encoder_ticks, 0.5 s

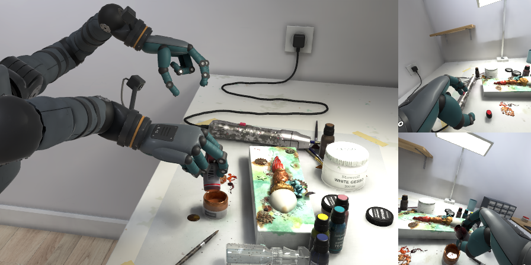R joints 117 15 -110 114 -140 81 -47, 507 46 102, 52 28 -81, 85 -28 45, 20, tips 15 26 125, 23 60 126, 7 62 126, -10 43 56, -22 41 51. L joints -32 84 67 133 71 -77 75, 411 304 157, 42 -30 -85, -83 -51 -23, 52, tips 15 -14 124, 24 -80 126, 6 -81 125, -10 -40 66, -21 -39 60. Torso joints 488. Camera 620 -709 548, -16 88 -44, 98 19 1
3379,2216,800,3351,454,2967,1515,20,15,26,125,23,60,126,7,62,126,-10,43,56,-22,41,51,1689,2999,2809,3557,2860,1174,2906,52,15,-14,124,24,-80,126,6,-81,125,-10,-40,66,-21,-39,60,488

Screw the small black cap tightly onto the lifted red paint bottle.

3308,2126,877,3388,405,3117,1792,5,19,61,111,20,43,119,5,44,117,-10,43,56,-21,41,52,1568,3284,2743,3426,2877,1225,2900,53,15,-13,124,24,-80,126,6,-81,125,-10,-39,66,-21,-39,60,486
